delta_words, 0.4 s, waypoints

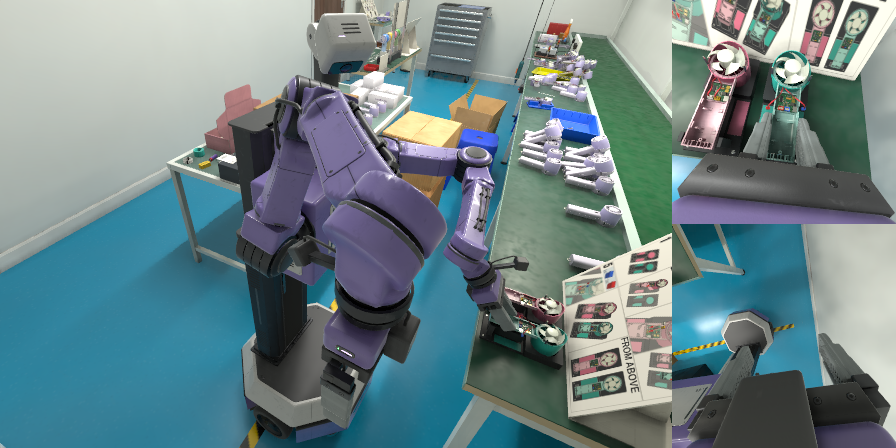R 45 377 210, 0 100 0, -50 0 -87, 94. L 440 661 511, 61 73 -30, -44 0 -90, 35. Base. Camera 720, 3 61 79, 100 -5 0

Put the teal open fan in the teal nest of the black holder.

L down 9 tipaway 0 close 10 B500500500
